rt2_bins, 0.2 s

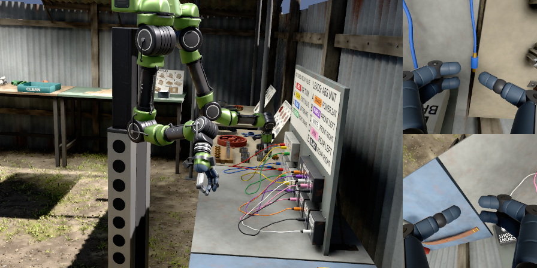R 371 -418 193, 26 -4 -96, 17 99 0, 24, tips 0 -21 129, 12 20 131, -12 20 130. L 483 546 73, 9 2 -100, -21 98 0, 23, tips 0 20 129, 12 -20 130, -12 -20 130. Base. Camera 680 -1820 766, -23 94 -24, 97 25 5

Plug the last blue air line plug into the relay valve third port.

0 128 128 128 128 128 128 206 128 128 128 128 128 128 128 128 128 131 132 122 128 128 128 207 128 130 130 128 127 129 128 127 129 128 128 128
